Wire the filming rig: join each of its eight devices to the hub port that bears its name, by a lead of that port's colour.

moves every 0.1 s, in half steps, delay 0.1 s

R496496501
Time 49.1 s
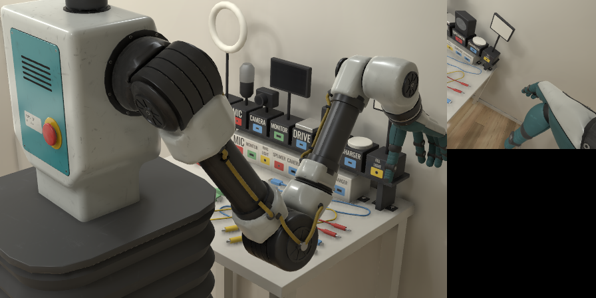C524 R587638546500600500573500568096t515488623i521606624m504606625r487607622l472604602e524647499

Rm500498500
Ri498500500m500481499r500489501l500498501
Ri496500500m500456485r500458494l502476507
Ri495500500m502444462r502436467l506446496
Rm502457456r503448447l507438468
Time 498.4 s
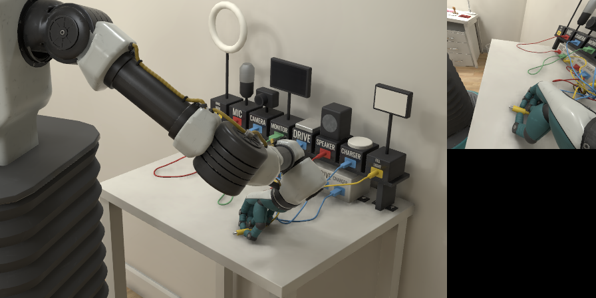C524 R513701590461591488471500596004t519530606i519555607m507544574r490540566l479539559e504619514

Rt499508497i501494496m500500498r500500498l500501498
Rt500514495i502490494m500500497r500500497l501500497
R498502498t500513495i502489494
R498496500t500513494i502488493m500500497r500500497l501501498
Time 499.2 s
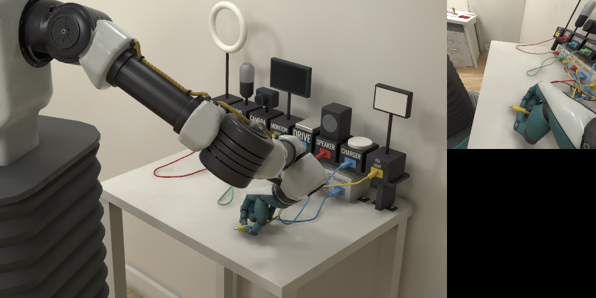C524 R514698590461591488472500596000t518534606i519554608m507544568r491540561l479539555e506615513

R534448538500520500500m500500497r500501497l500501498
R543452552500526500500m500500497l500501498
R549454561500528500500m500500497
R552456563500530500500m500501498r499501499l500501499
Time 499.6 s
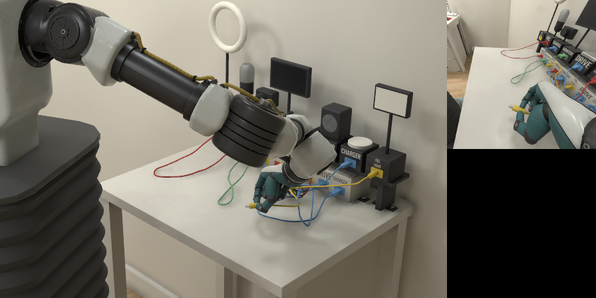C524 R522687598460591494487500599000t518534607i519555608m507544565r491541558l479541552e511607515

R549458559500530500500i502492495m500501498r499501499l500501499
R543462550500526500500i502493496
R533468542500522500500r500501499
R522480528500514500500
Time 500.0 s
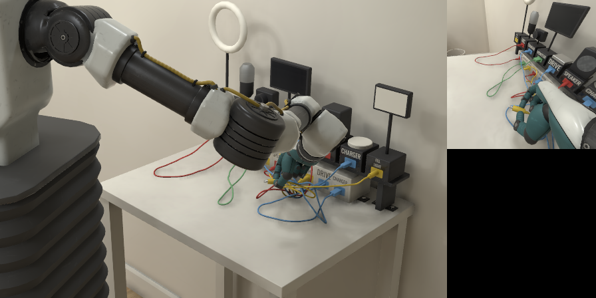C524 R532679610459591502507501600001t518534607i520555609m507545562r490542557l478542551e511611520

R509490513i500492496r500501499
R499496504502502498500
hold
R498496498
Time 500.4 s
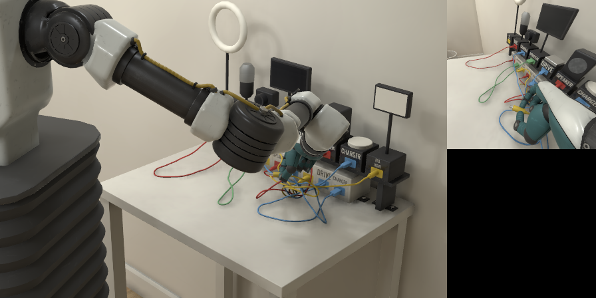C524 R534678613460591505512500599001t518534607i519555609m507545562r490543556l478542551e511612522

hold
hold
B500501500
B503509502
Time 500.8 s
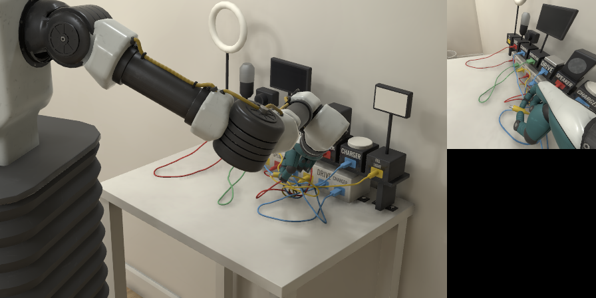C524 R534678613460591505512500599001t518534607i519555609m507545562r490543556l478542551e511612522

B508522504
B514536506
B518547508
B521554510
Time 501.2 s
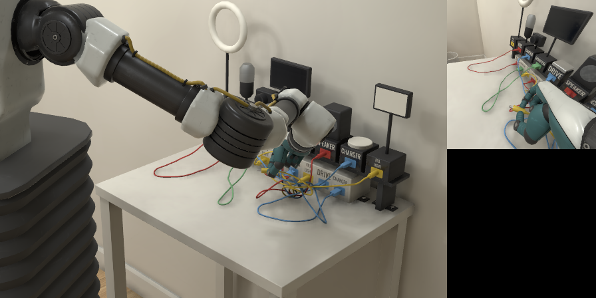C524 R525678622459591505511500599001t518534607i519555609m507545562r490543556l478542551e505612528

B521555510
B520552509
B516544508
B512533506
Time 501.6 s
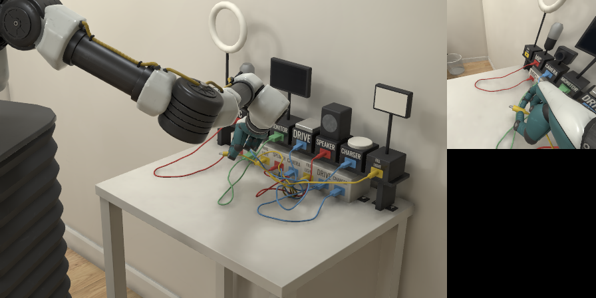C524 R503677643460592503508500600001t518534607i519555609m507545562r490543556l478542551e487612547

B507519504
R501498496
hold
hold
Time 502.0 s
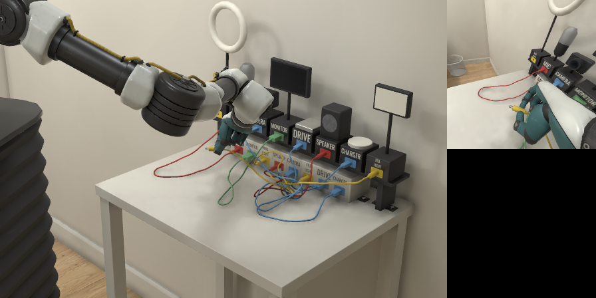C524 R497678648460592503507500600001t518534607i519555609m507545562r490543556l478542551e479612555

hold
hold
hold
hold
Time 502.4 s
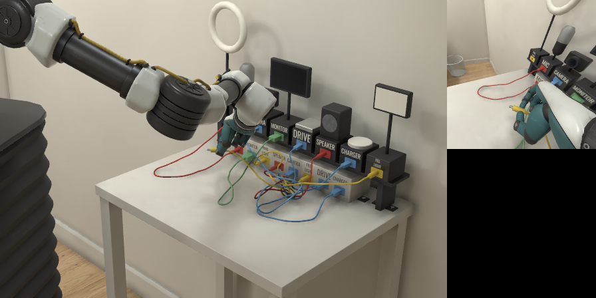C524 R498678648460591503507500600001t518534607i519555609m507545562r490543556l478542551e479612555

hold
hold
R496496509500508500500t501507496i502491494
R490494518500514500500t501510495i503489493
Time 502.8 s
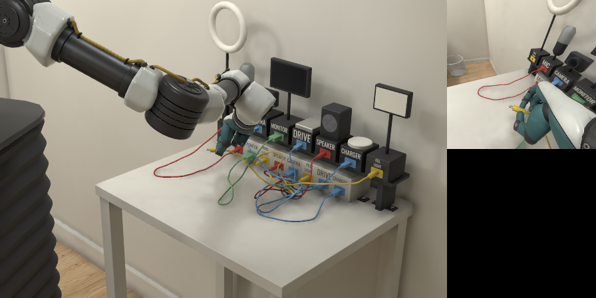C524 R498678648460591503507500600001t518534607i519555609m507545562r490543556l478542551e479612555

R487494527500522500500
R486494531500526500500t501511494i503488493
R485494536500528500500
R485494536500530498500
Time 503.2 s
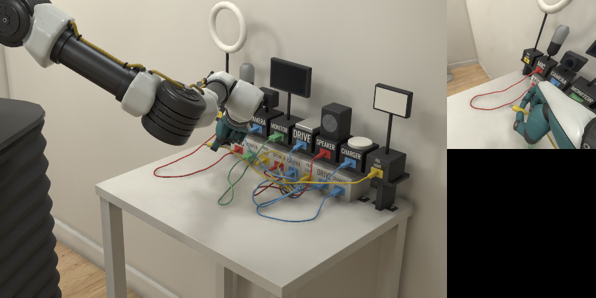C524 R496677654460591510524500597001t519534607i519554608m507545562r490543556l478542551e477615554

R485494538500530498500
R485494536500530500500t500514493i503486491
R485494534500528500500t500512494i503487492
R485494528502526500500i503488492
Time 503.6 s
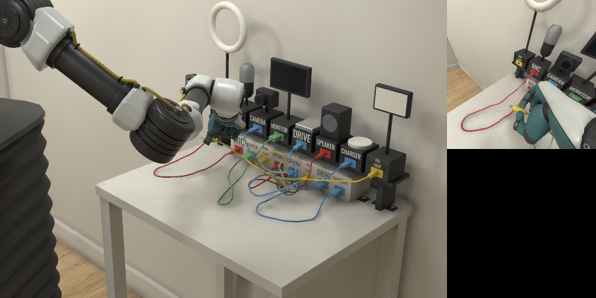C524 R493676662463591518544500590001t518534607i519554609m507545562r490543556l478542551e472624556

R486494523502524500500t501511494
R488494519500522500500
R489496517500522500500t501512494i503487492
R489496517500522500500
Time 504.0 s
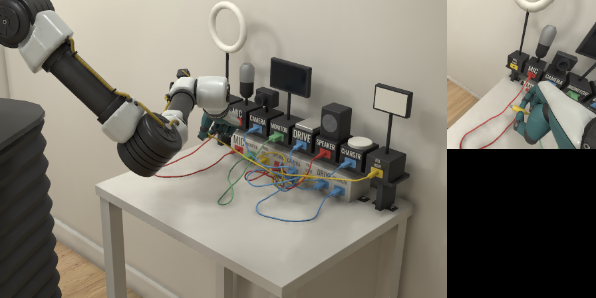C524 R491676667467591524559500580001t518534607i519554609m507545562r490543556l478542551e465633558

R487496517500522500500t501515492i503485490
R487496517500520500500t502517490i504483488
R487496517500520500500t502519488i504481486
R487496517500522500500t502517490i504483488
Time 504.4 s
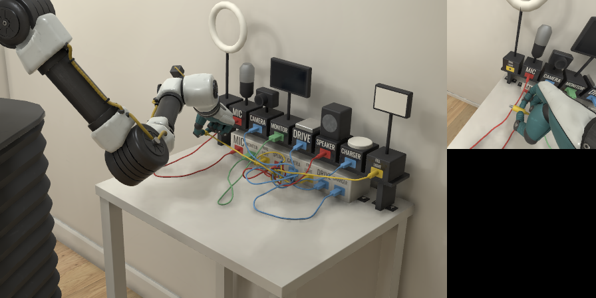C524 R489675670471591530571500570001t518534607i519554609m507545562r490543556l478542551e459640562

R487496517500522500500t501519489i504481487
R489496517500520500500t502521487i505480484
R489496517500520500500t502523485i505478482
R489496517502520500500
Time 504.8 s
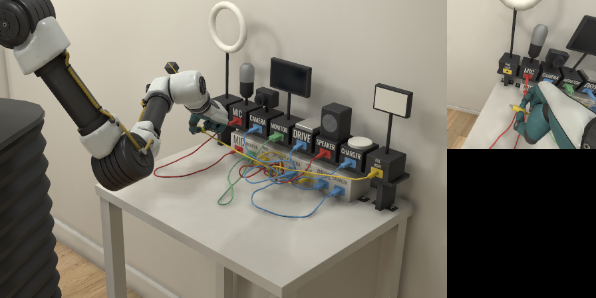C524 R488675674476591534581500558000t518534607i519554609m507545562r490543556l478542551e451646568

R489498515502520500500
R489498515500518500500
hold
hold
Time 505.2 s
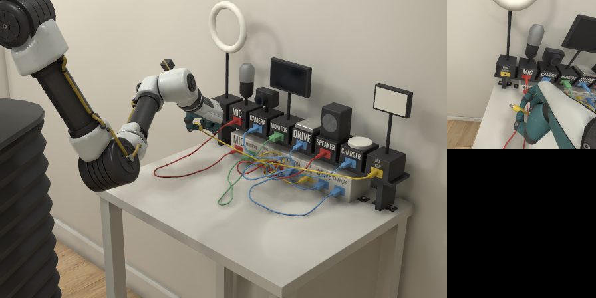C524 R486675677480590538589500546000t518534607i519554609m507545562r490543556l478542551e443651574

Rt503521487i505479484
Rt502517490i504483487r500501499l500501499
R496496501500502498500t501512493i503487491m500501499
R495496505500504498500t501511494i503488492
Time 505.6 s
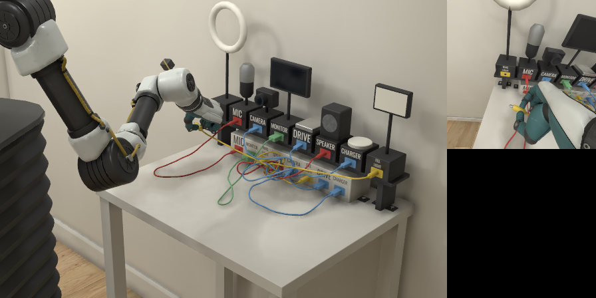C524 R486675677480591538589500546000t518534607i519554609m507545562r490543555l478542551e442651575

R494496509500508500500t501512493i503487491
R492498512500510500500m500499501l500499500
R492498512500510500500t501515492i503485490r500500501
R492498512500510500500t502517491i504483488
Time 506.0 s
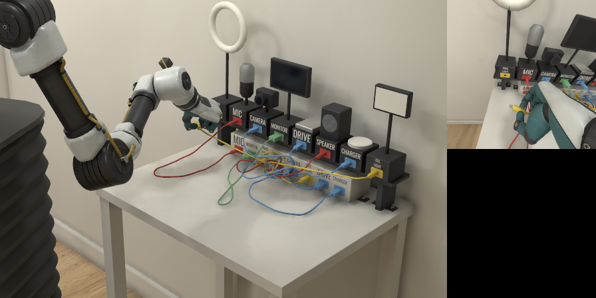C524 R485675679483591539591500541001t518534607i519554609m507545562r490543555l478542550e439653578

R494498511500510500500t502519489i504481486l501500501
R494498511500508500500t503521487i505480484
R494498509500508500500t503523485i506478482
R492496510500510498500
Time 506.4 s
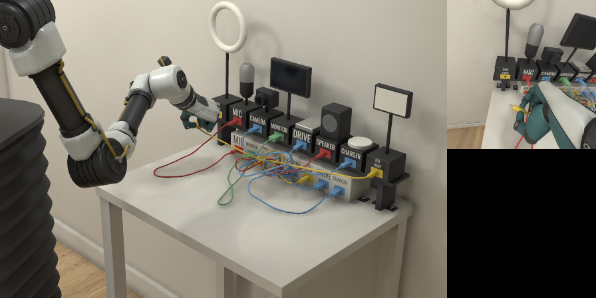C524 R485675681485591540594500535000t518534607i519554609m507545562r490543556l478542551e436654582

R492496512500510498500
R492498512500510500500
R494498509500510500500
R494498509500510500500
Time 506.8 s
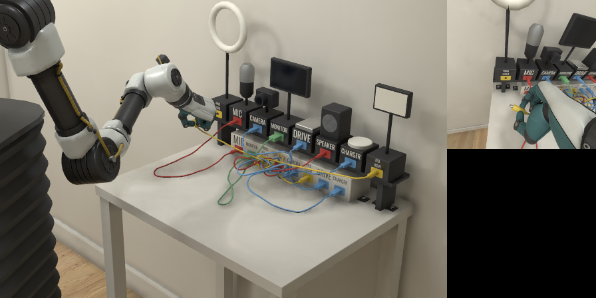C524 R484675683488591541596500528000t518534607i519554609m507545562r490543556l478542551e432655586

R492498512500510500500
R492498512500510500500
R492496512500510500500
R494496509500510498500
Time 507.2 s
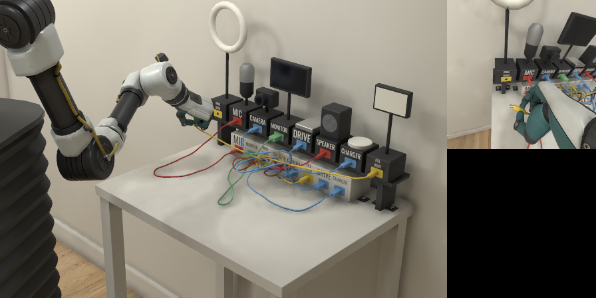C524 R483675685491591542598500521000t518534607i519554609m507545562r490543556l478542551e428655590

R492498510500508498500
R492498510500508500500
R494498509500510500500
R495496507
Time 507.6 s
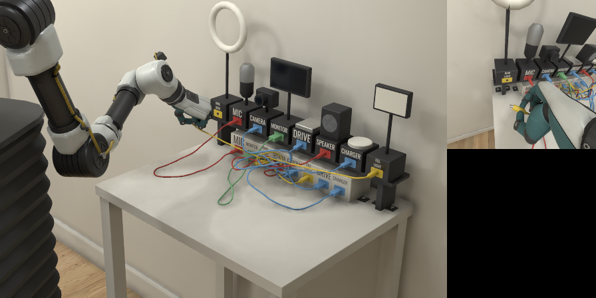C524 R482676688494591542599500515000t518535607i519554609m507545562r490543556l478542551e425655594

hold
hold
hold
hold
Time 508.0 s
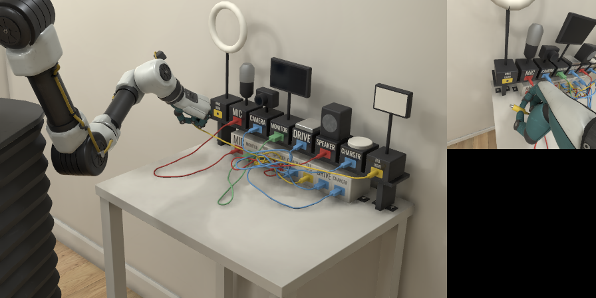C524 R482675688495591542599500513000t518535607i519554609m507545562r490543556l478542551e424655596

hold
R495498503500506500500
R491498508500510500500
R488498511500510500500
R490496510500512500500
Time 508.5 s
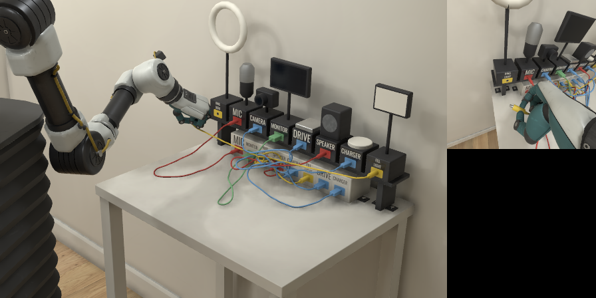C524 R481676689497591542600500509000t518535607i519554609m507545562r490543556l478542551e422655597

R490496510500512500500
R488496511500512500500
R488498511500512500500
R488498511500512500500
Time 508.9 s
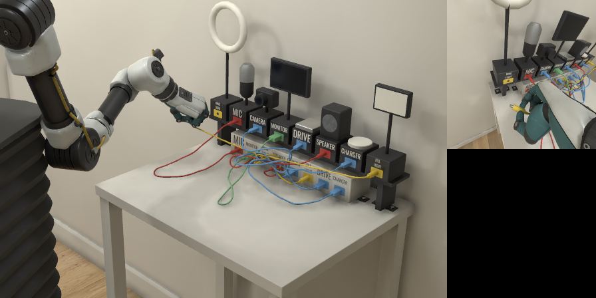C524 R480676691500591542600500500000t518535607i519554609m507545562r490543556l478542551e419654601

R490496510500512498500
R490496510500512498500
R490496510500512500500
R490498510500512500500
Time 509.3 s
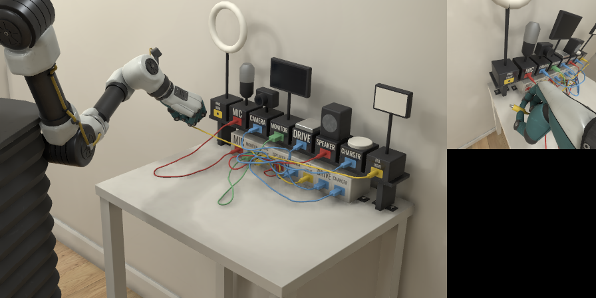C524 R478676693504591542600499492000t518535607i519554609m507545562r490543556l478542551e416653605

R488498511500512500500
R488496511500512500500
R490496510502512500500
R491498508500512500500
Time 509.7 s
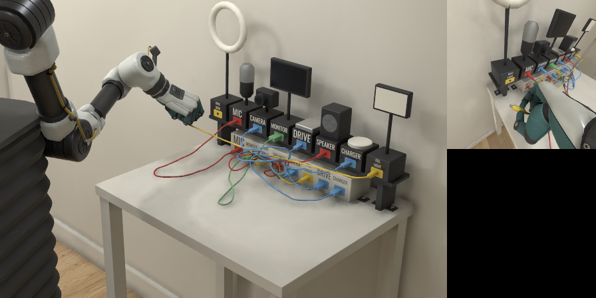C524 R477676696507591542599500484000t518535607i519554609m507545562r490543556l478542551e414652609

R495498505500514500500
R501496504500516500500
R502498502502518500500
R504498501502520498500
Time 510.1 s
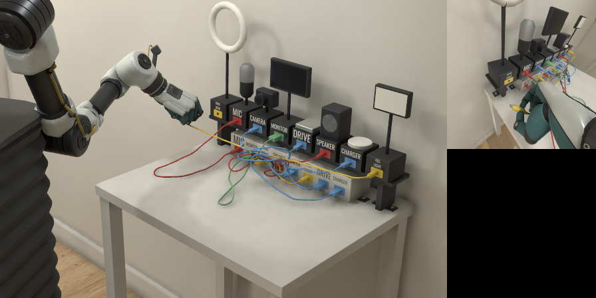C524 R477676697511590541596500473000t518535607i519554609m507545562r490543556l478542551e413650612

R506500501500518498500
R508498500500518500500
R508498498502518500500
R506498499502518500500
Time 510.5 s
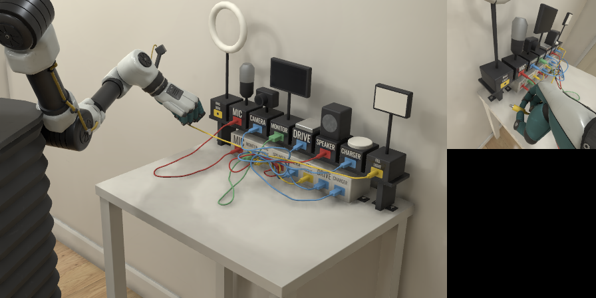C524 R479677697517590540592500460000t518535607i519554609m507545562r490543556l478542551e413648616

R506498499502518500500t502519489i505481485r499500499
R506496501502518500500t502514492i504484489m500501499r499501498l500501499
R506498499500518498500t501510495i503488492
R508498498500518498500r500500499
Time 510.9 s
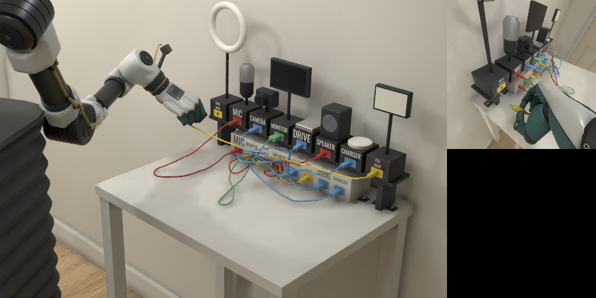C524 R481677697523590538586500449000t519534607i519554609m507545562r489544555l478542550e414646619

R508498500500518500500r500499500l500499500
R506500501502518500500
R506498499502518500500
R508498498500518500500
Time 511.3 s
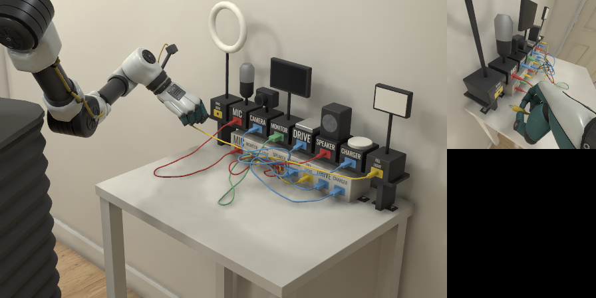C524 R483678697528589535578500438001t519534607i519554609m507546562r490543555l477542550e416643623

R511498504500516500500m500499501l501500501
R515500505500514498500
R518500507500510498500
R520498510
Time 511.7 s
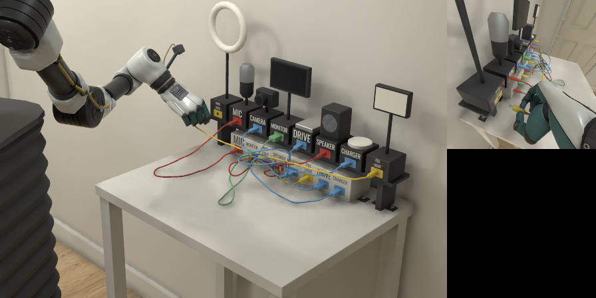C524 R487678698533589532571499429001t519534607i519554609m507545562r490543555l478542551e419639627

R520500510
R518498509
R509498504
hold
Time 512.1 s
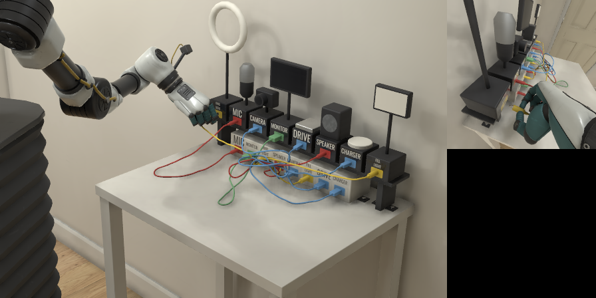C524 R491679700533589531570499429001t519534607i519554609m507545562r490543555l478542551e422636631

R498496498
hold
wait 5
R500492502500498502500
R506488507
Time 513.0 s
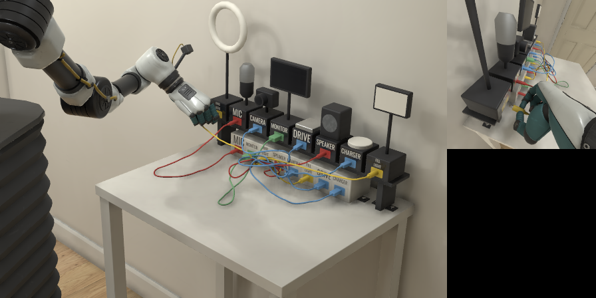C524 R491679700533589531570499429001t519534607i519554609m507545562r490543555l478542551e422635631

R508490509
R506494507
R503494505
R501490506
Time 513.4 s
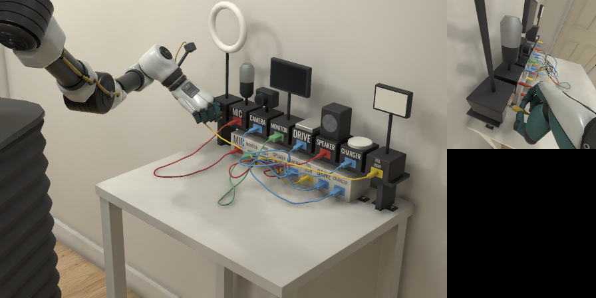C524 R493678702532589532571500429001t518534607i519554609m507545562r490543555l478542551e424633633

R501490504t501512494i503487491
Rt502514492i504485489
Rt502517491i504483487
Rt502519489i504481485
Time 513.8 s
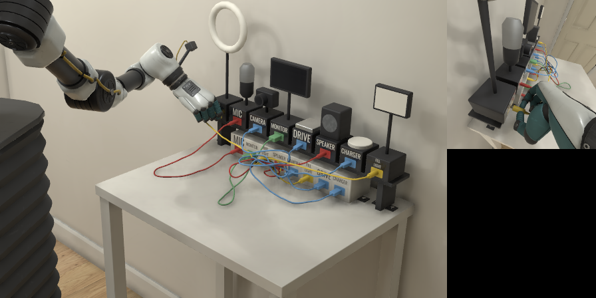C524 R494677702531589532571500429001t518534607i519554609m507545562r490543555l478542551e424632633

Rt503523485i506477481
R499490506t503526483i506476478
R502488512
R505488515502500500500
R508488517i507475477
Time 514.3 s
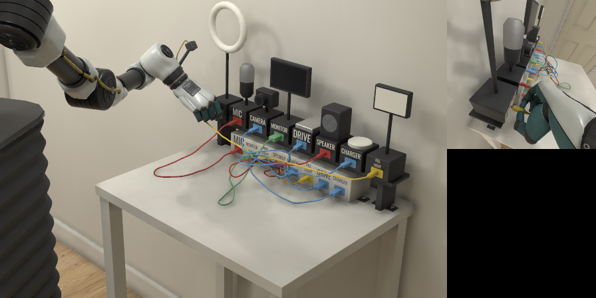C524 R494677703531590531571500429000t518535607i519555609m507545562r490543555l478542551e425631634

hold
hold
hold
R499492504502500500500t502513493i503485490
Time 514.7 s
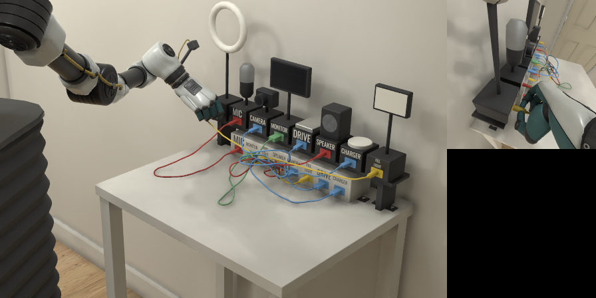C524 R494677704531590531570500429000t517535607i518555609m507545562r490543555l478542551e425629636

R498494498t500499500i500499500
Rt500498500i500502500
R496494499t500496500i499504500
R491488494t500491500i499512499m500499503r500499502l500499501
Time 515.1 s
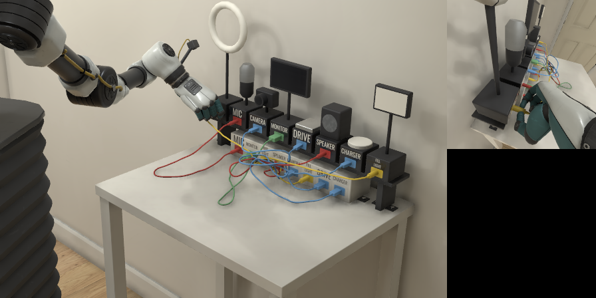C524 R494677704531589532570501429002t517533607i518557610m507545562r490543555l478542551e425630635

R483480485t498481501i497524497m500499507r500498506l501497503
R470476472502500498500t499486501i498520498m499499509r500499504l500499504
R460480455501498496500t499491500i499510498r500497504l501499503
R461482439501498496500t500499499m500500505r500499505l501500506
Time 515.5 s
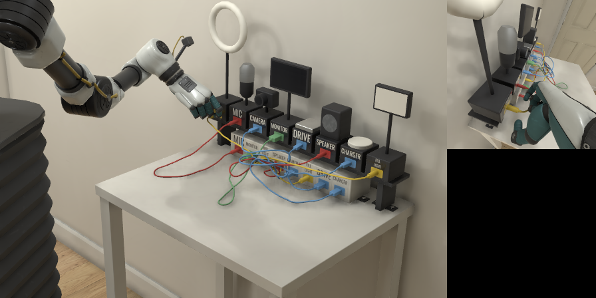C524 R490674700532589533571501429029t516517608i516579608m506543570r490541560l478540554e423635631

R471482426503500495500t500500499i500498500m500500503
R485484417
R496486413r500500502
R503486414
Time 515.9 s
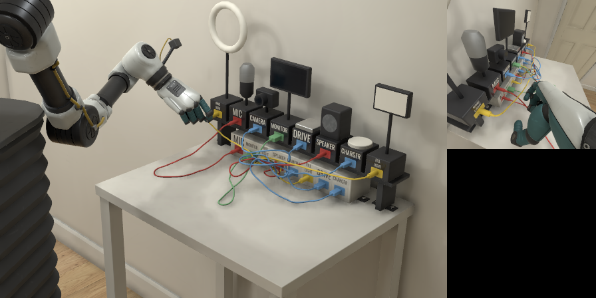C524 R485671684534588534571500430029t516517607i516577607m506543574r490540565l479539559e417647617

R502486412502500498500
R502486412
R500486412
R501486416500500498500
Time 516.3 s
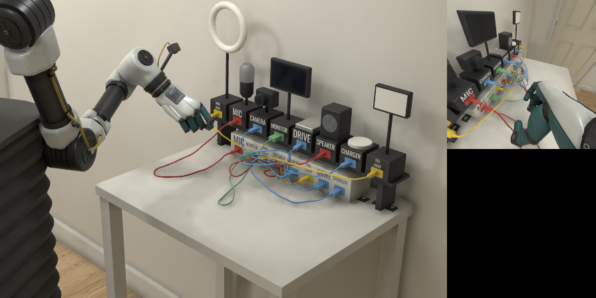C524 R486668665534587535571500430029t516517607i516577607m506543574r490540566l479540559e417654601

R502486422
R501488434
R500490451502500500500
R499494474
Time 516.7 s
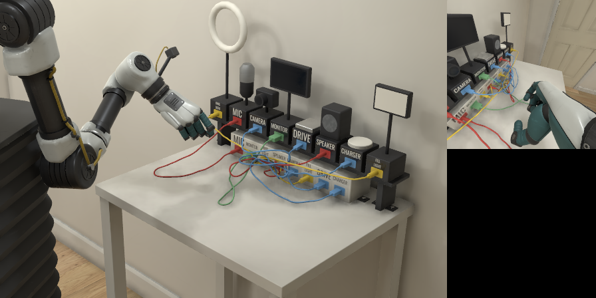C524 R487666649535587536571500430029t516517607i516577607m506543574r490540566l479540559e420658586

hold
hold
hold
hold
